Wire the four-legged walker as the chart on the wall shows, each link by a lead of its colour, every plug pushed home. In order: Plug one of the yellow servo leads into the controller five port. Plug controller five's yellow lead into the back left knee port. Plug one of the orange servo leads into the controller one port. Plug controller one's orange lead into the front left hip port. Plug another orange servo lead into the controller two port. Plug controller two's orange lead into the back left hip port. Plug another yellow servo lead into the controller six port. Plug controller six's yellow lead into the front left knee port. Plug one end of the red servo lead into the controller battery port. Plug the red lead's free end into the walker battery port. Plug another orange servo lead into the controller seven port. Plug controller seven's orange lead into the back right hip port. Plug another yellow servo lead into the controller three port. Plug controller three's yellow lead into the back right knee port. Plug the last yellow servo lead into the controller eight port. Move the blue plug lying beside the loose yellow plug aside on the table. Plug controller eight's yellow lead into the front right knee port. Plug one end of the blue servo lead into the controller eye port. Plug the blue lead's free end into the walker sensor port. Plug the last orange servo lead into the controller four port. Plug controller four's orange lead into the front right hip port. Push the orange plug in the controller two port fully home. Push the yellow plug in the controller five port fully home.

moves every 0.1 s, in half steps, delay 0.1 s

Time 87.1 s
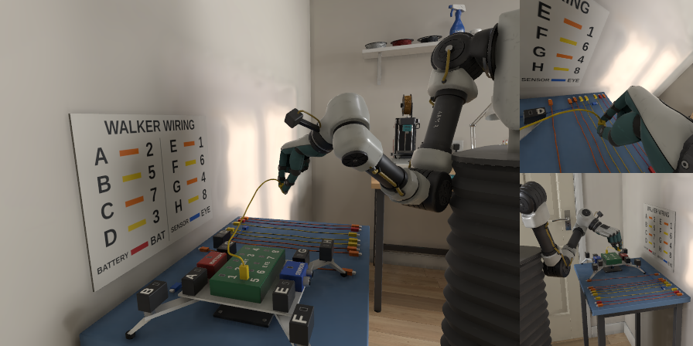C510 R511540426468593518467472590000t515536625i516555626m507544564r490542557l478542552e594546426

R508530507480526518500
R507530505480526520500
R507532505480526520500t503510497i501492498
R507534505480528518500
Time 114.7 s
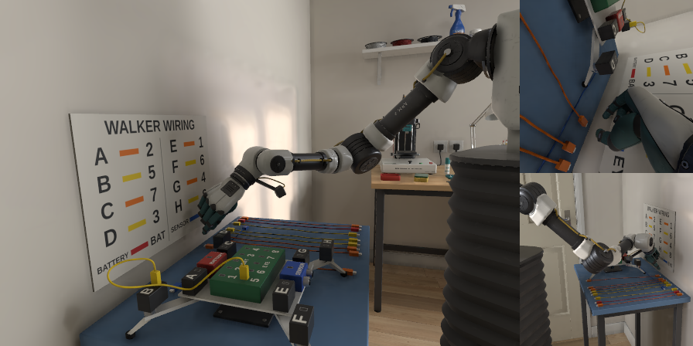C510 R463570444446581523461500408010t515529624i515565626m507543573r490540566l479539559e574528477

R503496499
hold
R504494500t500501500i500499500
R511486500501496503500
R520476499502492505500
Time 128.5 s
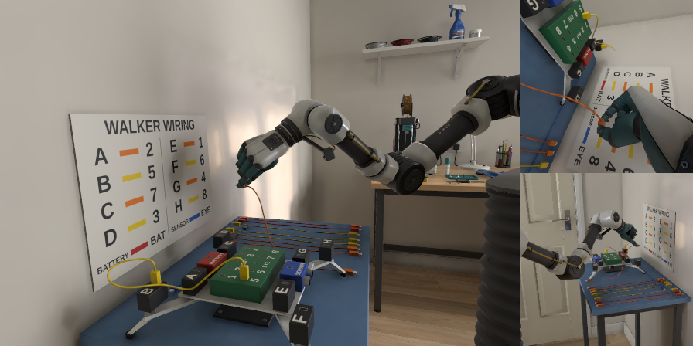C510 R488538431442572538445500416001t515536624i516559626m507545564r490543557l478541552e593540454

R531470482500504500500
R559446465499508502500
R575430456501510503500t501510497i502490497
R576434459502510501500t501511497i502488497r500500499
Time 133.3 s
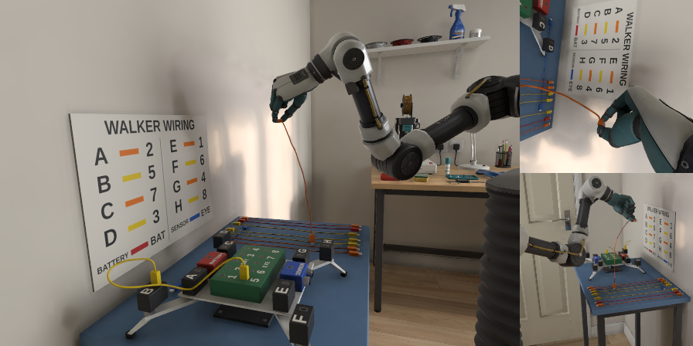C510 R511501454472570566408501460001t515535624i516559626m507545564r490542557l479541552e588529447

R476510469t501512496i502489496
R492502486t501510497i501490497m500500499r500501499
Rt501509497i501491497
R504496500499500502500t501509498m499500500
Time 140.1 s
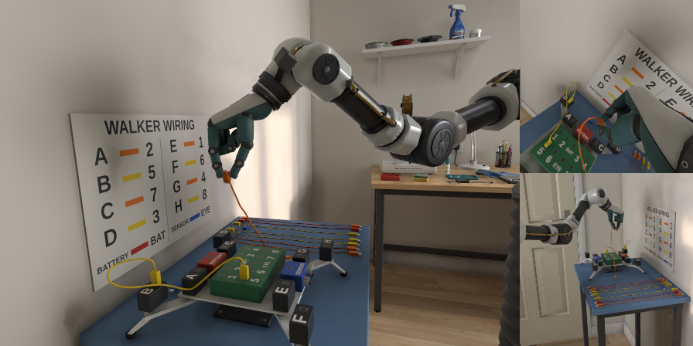C510 R482524380488599489401489511001t515536624i516558627m507545563r490543556l478541551e581515406

R481540436464518504500
R487556446466518505500
R499578470466518505500
R511590496466518505500
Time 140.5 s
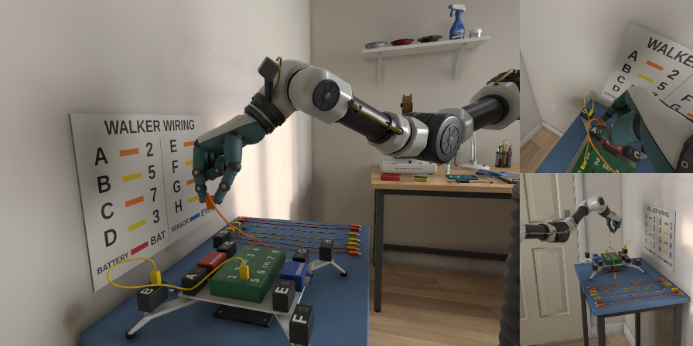C510 R477532367483593467404491525001t515536624i516558626m507545563r490543556l478541551e582514403

R517592515470516503500t502516494i502485494l500501500
R516578522477510502500t502511496i501489496
R513554518486506502500t502508497i501492497
R511532510m500500501l500499501
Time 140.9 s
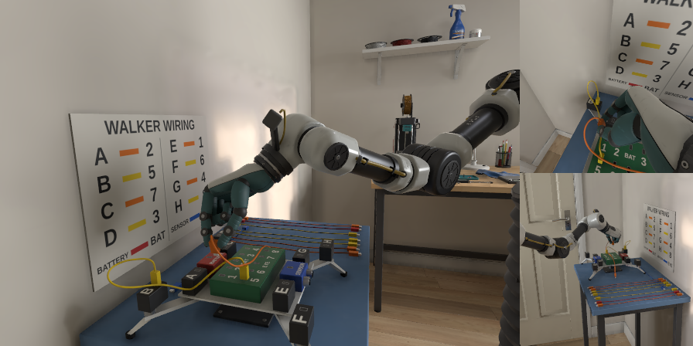C510 R479552368476583450407496537001t515536624i516559626m507545562r490543556l478542551e588534411

R505510503t502509498
Rr500500501
Rt500508498i502489497m500500501
hold
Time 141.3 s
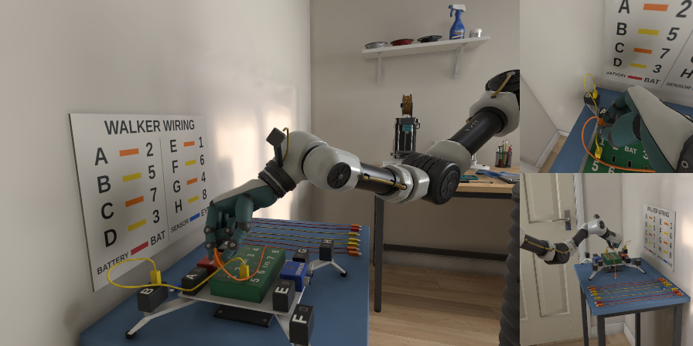C510 R480555369476583449408496538001t516536625i516559626m507545563r490543557l478541552e588536412

hold
hold
hold
R504494500
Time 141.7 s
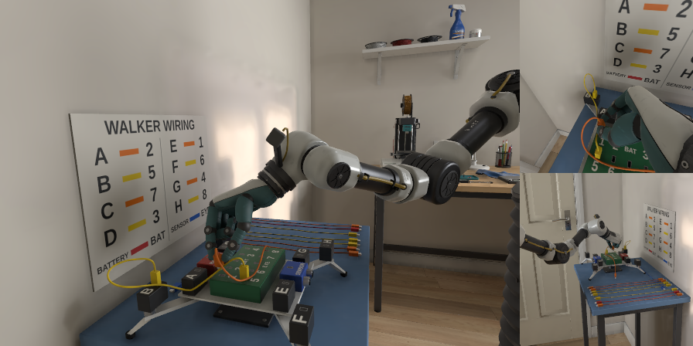C510 R479555369476583449408496538001t515535625i516558626m507545564r490543557l478541552e588536412

hold
hold
hold
R504506500501506498500
R505516503501512498500
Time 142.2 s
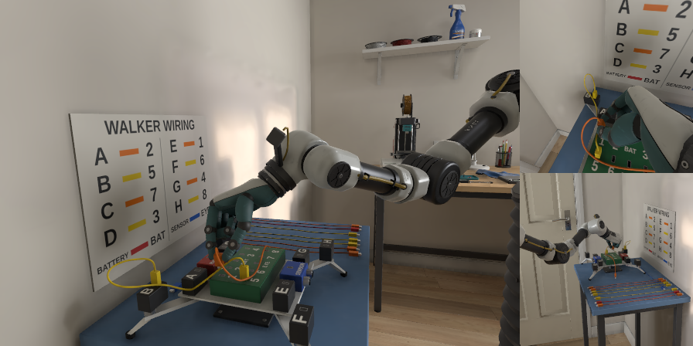C510 R480555369476583449408496538001t515535625i516558626m507545564r490543557l478541552e588536412

R505518503
R505512503
R504504504
R505502507
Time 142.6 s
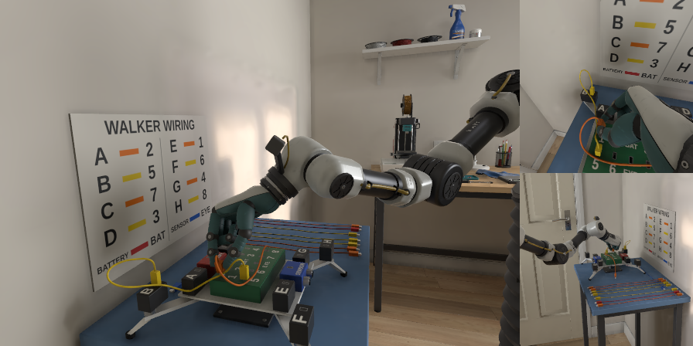C510 R480558369474583451410497543001t515535625i516558626m507545564r490543557l478541552e589537411

R505500507t500510497i501489496l501500500
R505500507t501512496i502487495m500500499r500500499
Rt500514496i502486495l501501499
Rt501515495i503484494
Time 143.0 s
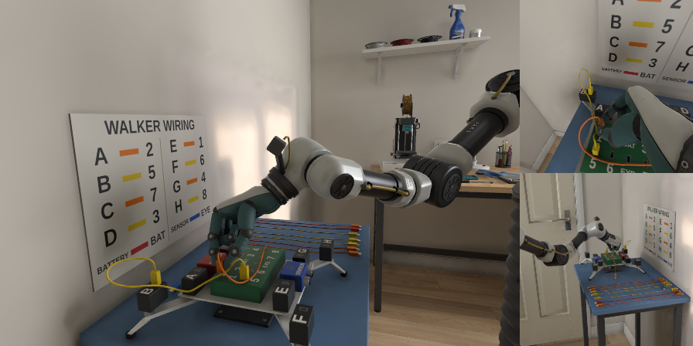C510 R480558370474583451410497543001t516535625i516558626m507545564r490543557l478541552e590538412

Rt501517495i503483494
Rt501518494i503482493
hold
Rt502526489i504474488
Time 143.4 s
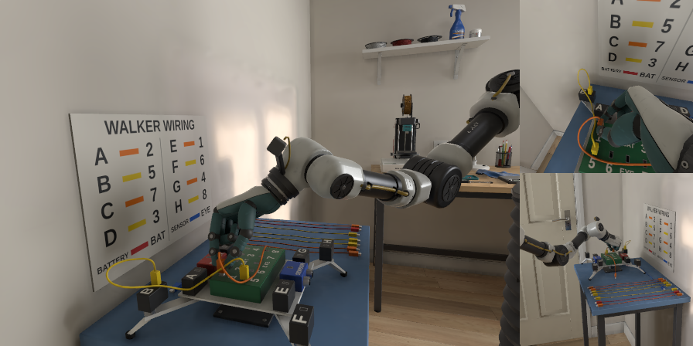C510 R480559370474583451410497543001t516535625i517557626m507545563r490543556l478542551e590538412

Rt504534483i507466481
R504502502500498500500t504535483i507465481
R504506502500494500500i507465480
R504510502500490500500t503534483
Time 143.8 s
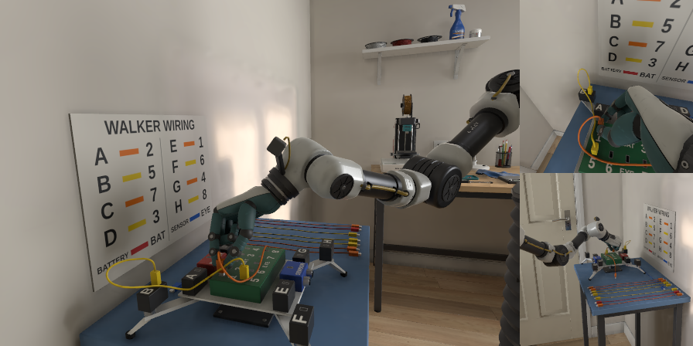C510 R480559370474583451409497542000t516536624i516557626m507545563r490543556l478542551e590538413

R504514502501490498500
R504518500501490498500
R504522500501492498500
R504522500501494498500
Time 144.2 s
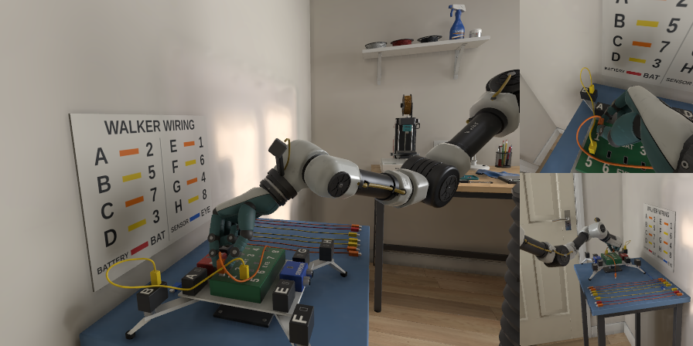C510 R480559371477583449407496537000t516537624i516557626m507545563r490543556l478542551e589538414

R507524499
R507526499
hold
hold
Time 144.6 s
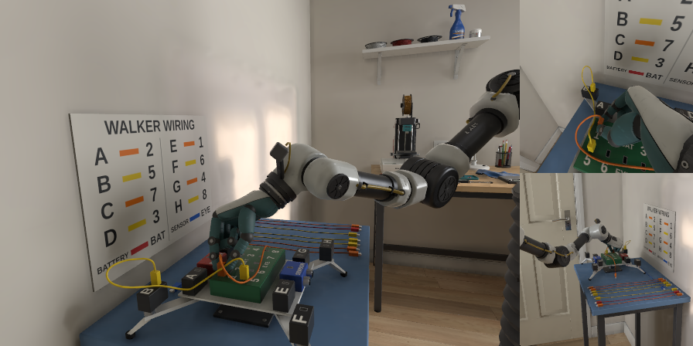C510 R480561371477582448406496534000t517537624i516558626m507545563r490543556l478542551e589539415

R505508498t500518493i503481492
R503498499t499500500i500499500
R503498499t500498500i500502500
R504496500t500496500i500504500
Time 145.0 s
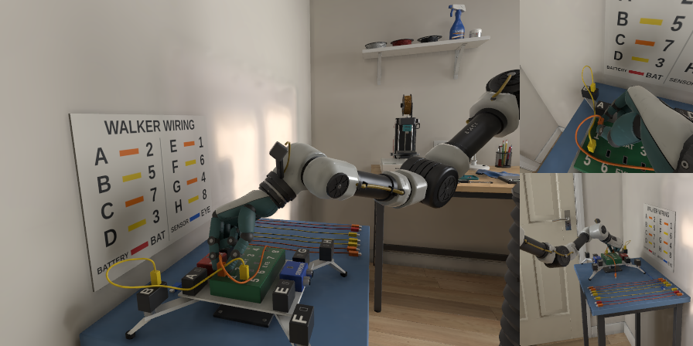C510 R480560371478583448406496534001t516536624i516558626m507545563r490543556l478542551e589538415

R505486503t500495499i499506499m500500502r500499502l500499501
R506468510501500498500t499495499m500499505r500498504l500499503
R511450530509506496500t499497500i499502500m500499503r500499503l500499503
R517440551518512491500t499500501m499499506r500497504l501498506
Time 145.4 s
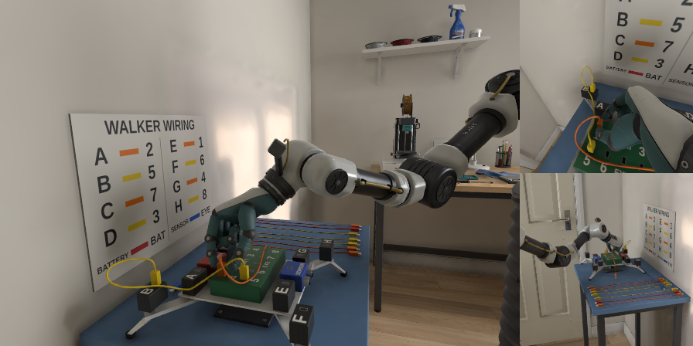C510 R481558372479584449406498534010t516529624i515565625m507544567r490541559l478541553e588538416

R519446568524510483500i500499500m499500505r500499505
R522454572527504478500m500500505l500500503
R521454551521500481500m500500502r500501503l500500502
R520452522513500488500m500500502
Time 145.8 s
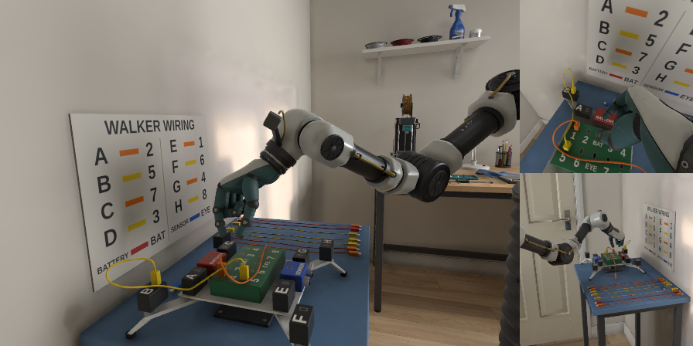C510 R484549384485591462408501539009t515530625i515564626m506543572r490540564l479539558e586535418

R514462503m500500502
R508482497503500499500
hold
hold
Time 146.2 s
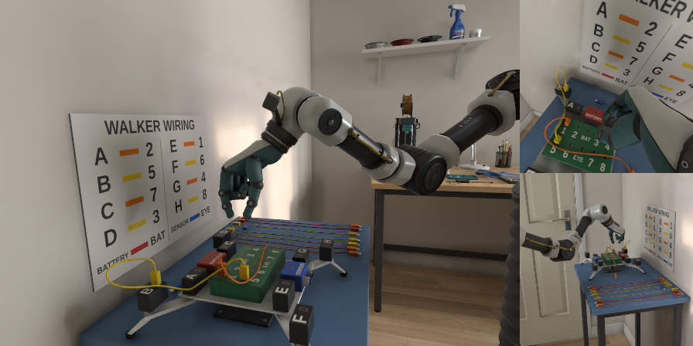C510 R487543387490594468408503540009t515530625i515564626m507543574r490540566l479539559e584532417

hold
R504490502
R504476500e500478500
R504458500e502456501
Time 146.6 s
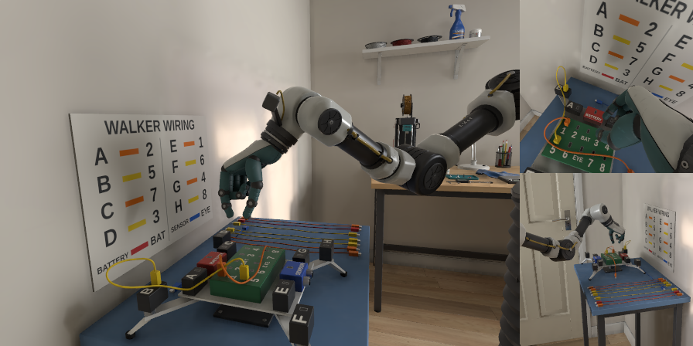C510 R487542387490594468408504540009t515530625i515564626m507543574r490540566l479539559e584531417

R504442500499500502500e504440500
R504438502e503436499
R504446500e503440499
R503454499e503442499
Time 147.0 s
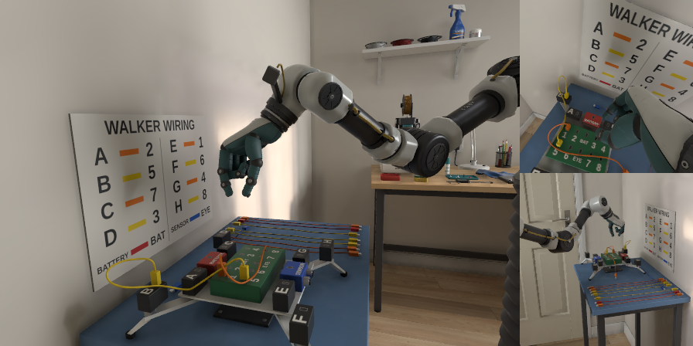C510 R487531387489594467408503540009t515530625i515564626m507543574r490540566l479539559e585522417

R503456499e504442500
R502454501e504442500
R504458500e504444500
R503468499e504450500
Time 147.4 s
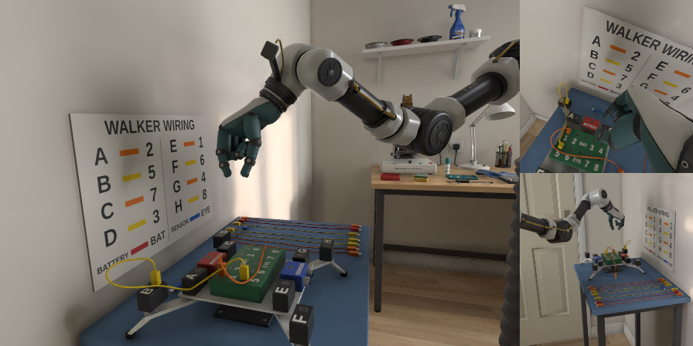C510 R487523387489594467408503540009t515530625i515564626m507543574r490540566l479539559e585510417

R503484499
R504498500501500498500
hold
hold
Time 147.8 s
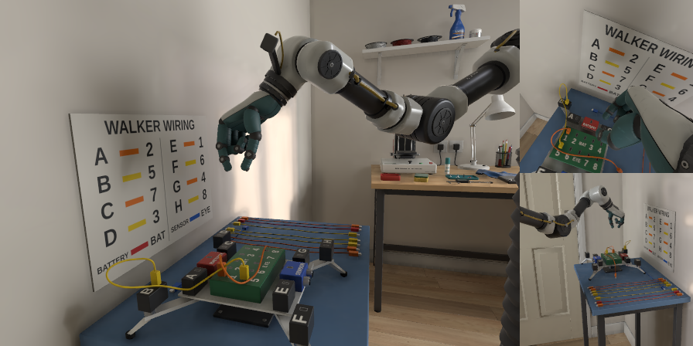C510 R487521387490594468408504540009t515530625i515564626m507543574r490540566l479539559e586504417

hold
hold
B502500500
B508502500
